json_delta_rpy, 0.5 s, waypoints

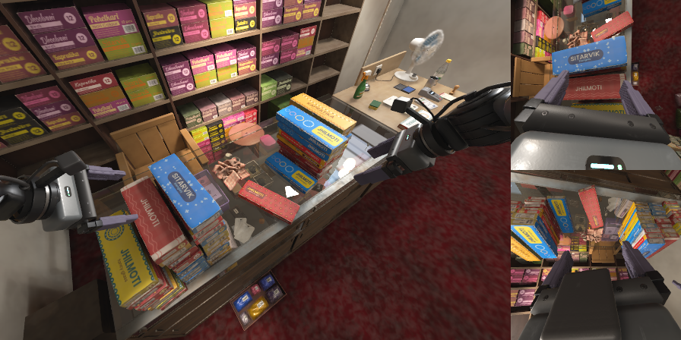R 592 -210 527, 24 42 -88, -89 45 -3, 94. L 405 335 528, 57 -23 -79, -75 -55 -37, 94. Base. Camera 236 13 887, 63 11 -77, 17 -99 0

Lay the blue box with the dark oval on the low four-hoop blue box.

{"right": {"position": {"x": -0.1, "y": -0.5, "z": 0.0}, "rotation": {"roll": -0.1, "pitch": 0.1, "yaw": 0.0}}, "left": {"position": {"x": -0.1, "y": -0.6, "z": -0.1}, "rotation": {"roll": 0.0, "pitch": -0.1, "yaw": 0.0}}, "base": {"forward": -8.9, "left": 61.3, "turn_left": -5.6}}
